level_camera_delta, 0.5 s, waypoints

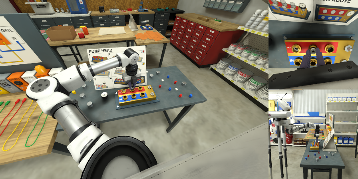R -14 450 431, 1 100 0, 90 -1 43, 18. Base. Head -18 48. Camera 541, 0 74 67, 100 0 0

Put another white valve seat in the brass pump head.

R500508500501500500516
